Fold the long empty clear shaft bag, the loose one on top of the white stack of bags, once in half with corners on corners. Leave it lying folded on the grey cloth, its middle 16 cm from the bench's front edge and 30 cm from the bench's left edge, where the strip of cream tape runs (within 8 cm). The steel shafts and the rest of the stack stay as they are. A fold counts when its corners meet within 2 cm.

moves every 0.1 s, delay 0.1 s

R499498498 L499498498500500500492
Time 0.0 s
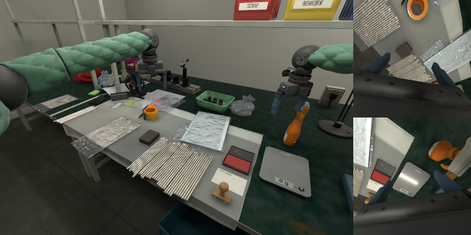C531 R617586402500600500597500523110e679513292 L471574437500600500597500523110e391535339

L506502498500497499500
L516508497501494499483
R500498499 L528516495502489499500
L538521494502485498484
L544525494502482497500e526515511
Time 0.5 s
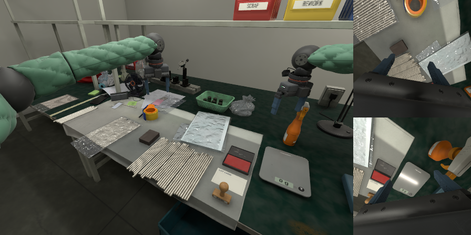C531 R617586402500600500597500523110e679513292 L479579436501600501594499534077e394537341

L546526494503481497484e528515511
L545526493503481497500e529516511
L545527493503482497484e531517511
L546525493503482497500
L546525493503482497485
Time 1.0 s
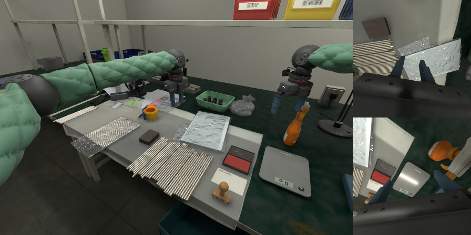C531 R616585402500600500597500523110e678513292 L504594434504600507577492563039e405543345

L545526493502481497500
L546527494502481496486e538518509
L546526494503482497500e539514507
L545525493503482497491
L538522494503484497500
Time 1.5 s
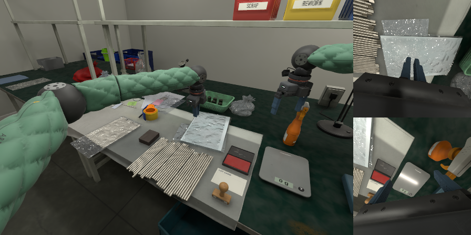C531 R616586402500600500597500523110e678513292 L528609432506599513551486585000e420550349

L529516496502488498500
L518509497501492498500
R499498498 L507502497
L500499498
hold
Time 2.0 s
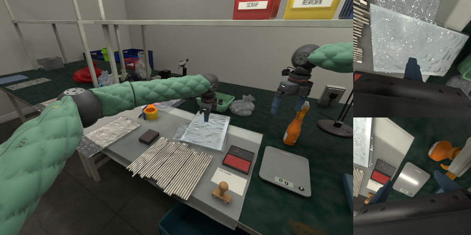C531 R616585402500600500597500523110e678513292 L539615430507599516536483592000e430555351

hold
hold
hold
L498497498
hold
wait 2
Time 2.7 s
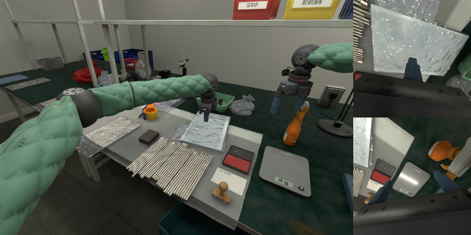C531 R616585402500600500597500523110e678513292 L539615430507598516536483592000e429555351

L501506502
L502514505
L503522507e517514501
Re497498507 L503523508501500500500e519515501
L502521506
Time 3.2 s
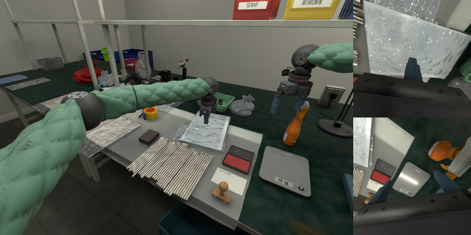C531 R616585402500600500597500523110e678513292 L540621432507599516536483592000e432557351

L501517503
L500512501
L499510499
L499507499
L499504499
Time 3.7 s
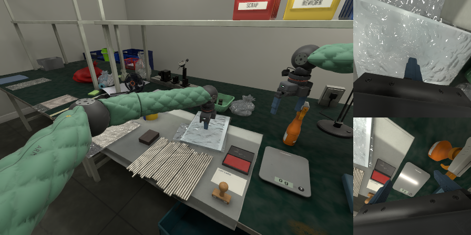C531 R616586402500600500597500523110e678513292 L541630434507598516536482591000e434563351

L499501498
L498499496
L496498493
L495498490
L496498488
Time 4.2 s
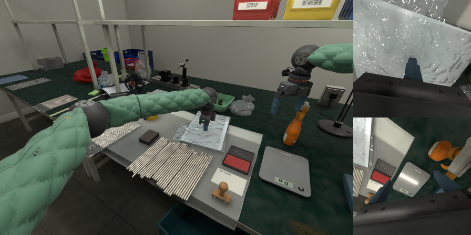C531 R616586402500600500597500523110e678513292 L540632433507598516536482591000e433564351

L496498489
L497498493
hold
L500499498
hold
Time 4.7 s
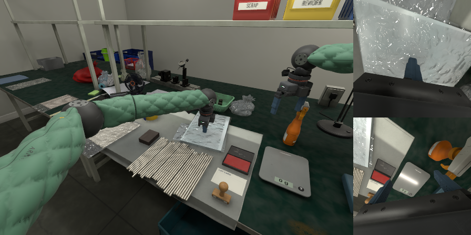C531 R616586402500600500597500523110e678513292 L539632430507598517536482591000e429564351

hold
hold
hold
L502496505e515501501
L504495511
L504497511
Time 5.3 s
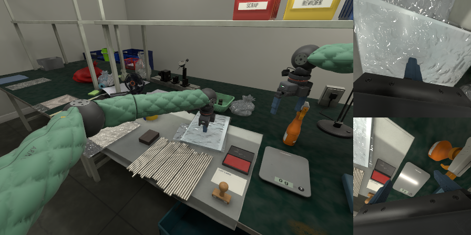C531 R616585402500600500597500523110e678513292 L540631431507598516536482592000e430563351

L503500508
L501501504
L500502501
L498501498
L498500495
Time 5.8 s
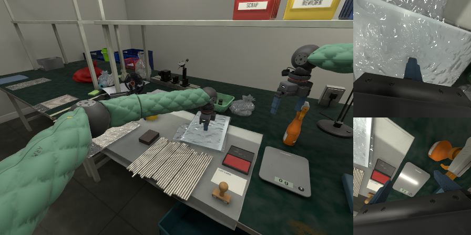C531 R616585402500600500597500523110e678513292 L541632435507598516536482592000e434564351

L496500493
L496500490
L495500489
L496500489
L497500492
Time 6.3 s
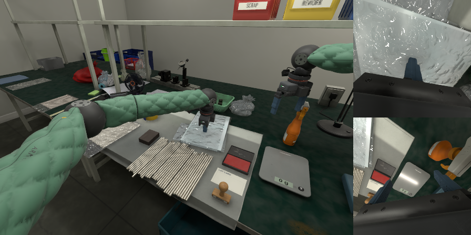C531 R616586402500600500597500523110e678513292 L539632431507598517536482591000e431564351

hold
L499500498
hold
L499499498500500500510
L500494499503500499508
L500489500507500497520e495496499
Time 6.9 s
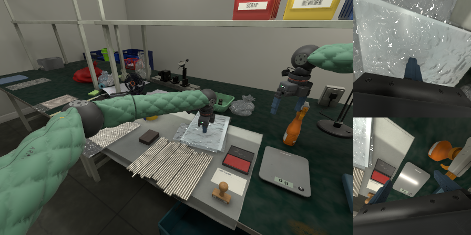C531 R616586402500600500597500523110e678513292 L539632430507598517536482591004e429564351

L498486496511500495500
L495485490514500494525
L492486482515500494500
L489487474515500494510
L486490465514500494500e464498493
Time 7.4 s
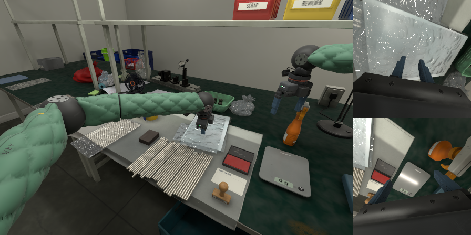C531 R616586402500600500597500523110e678513292 L537626425515591538534459585044e417560349

L484493460514500494500e462500491
Re496498508 L483497459514501494500e464511490
L484500461514501494500e463539487
L486505466514500494500e469565485
L490508475515500493500e478574483
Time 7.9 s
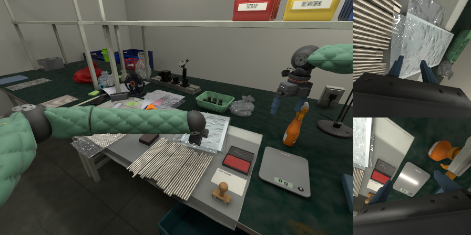C531 R616586402500600500597500523110e678514293 L529625405524576560529435570045e395565343

L494511485516500493500e485570482
L497510493516499494500e491566481
L500508500510499496500e499550486
L501506504e505532492
L503502509e508520497
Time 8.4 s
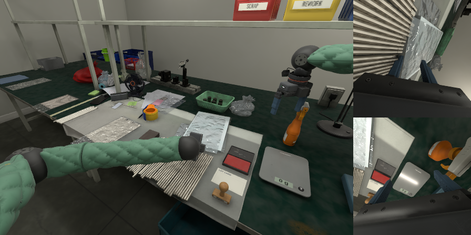C531 R616586402500600500597500523110e679514293 L527629400530558576521418554045e387597334

L504501510501500500500e510516499
L504498510e510515499
L503496509500500500491e510514499
L502496504e508515498
L500496501501500500483e506515497
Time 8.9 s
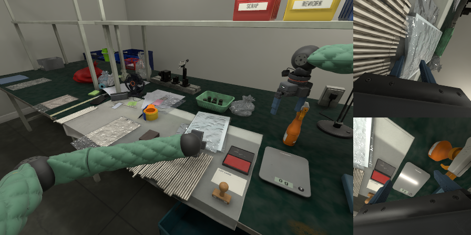C531 R616586402500600500597500523110e678514292 L529630406530558576521418554036e390605333

Le506516496
L500497499500500500488e507515496
L500497499e506515496
L499497499500500500492e506515495
L498498498500500500493
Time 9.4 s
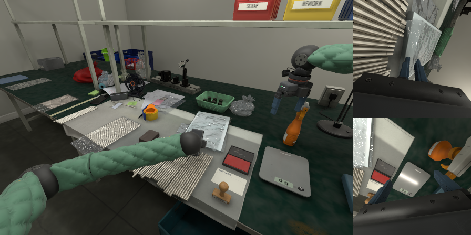C531 R616586402500600500597500523110e678513293 L529629406530558576521418553009e392611331

L498497497
hold
L500496499
L501485501500500500495
L501471503499500500500e506485510
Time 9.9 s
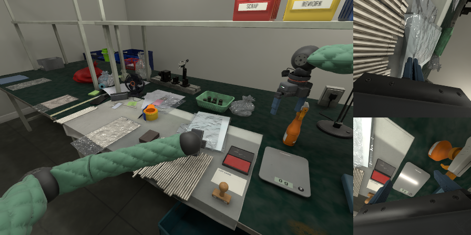C531 R616586402500600500597500523110e678514293 L529628405530558576521418554002e392614330

L502457506498500501500e508474515
L503447508498500501500e511467518
L504444509497500501500e513464518
L503445511495500502500e515465517
L503445514493500503500e517463517
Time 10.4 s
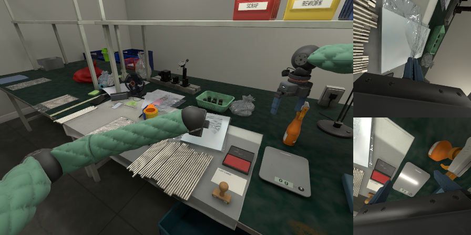C531 R616586402500600500597500523110e678514292 L531604410529561573523421557002e395600337

L503446515492500504500e520461517
L502447516491500504500e522459516
L502449516490500504500e524461514
L498448517488500505500e526460513
L494450516487500505500e525459511
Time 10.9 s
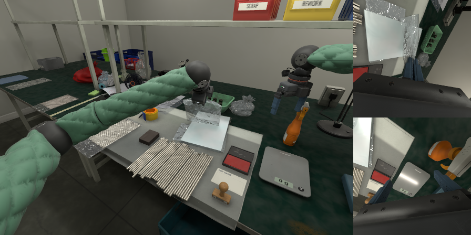C531 R616586402500600500597500523110e678514292 L532578418525575562528433569002e404579345

L486449517487500505500e523459509
L481452516486500506500e520462506
Re497498506 L479459513487500506500e518466504
L481463511489500505500e517469503
L488479506494499503500
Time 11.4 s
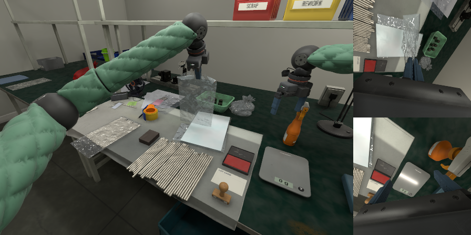C531 R616586402500600500597500523110e678514292 L524554427517590541534455583002e413557348

hold
L499499499500500500500
hold
hold
hold
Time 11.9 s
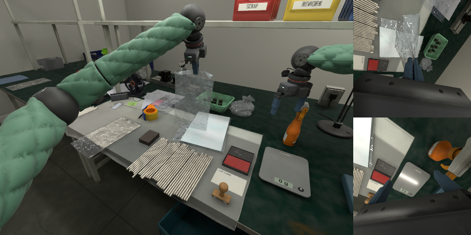C531 R616586402500600500597500523110e678514292 L522551428515591538534459585002e415553348

hold
hold
L486498500
L472498501
L457498503499501500500
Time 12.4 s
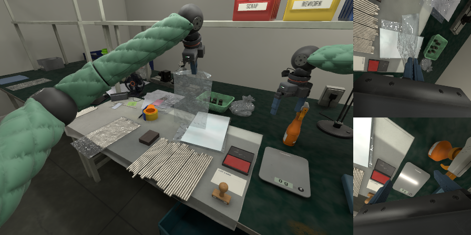C531 R616586402499600500597501523110e678514292 L519551429515591538534459585002e413553348

L448498504
L442498504499501500500e465506490
L443498503499501501500e466503489
L441497504499501501500
L443497504
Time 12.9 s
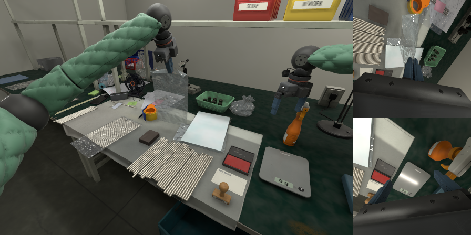C531 R616586402500600500597500523110e679514292 L492551431515592537536460585002e395556343

L441498505499501501500
L441499505499502501500e472504487
L442498504e472503486
L442498504499501500500e474503486
L444498504e478504488
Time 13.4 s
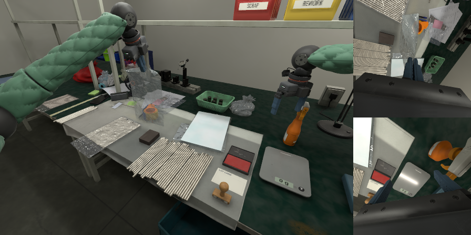C531 R617586402500600500597500523110e679514292 L461550433516592535538462584002e377558334

L443498504499501501500e479504488
L441498504499501501500e479502488
L441497504499501501500e481501488
L441497504499501500500e482500488
L442498504499501500500e484500489
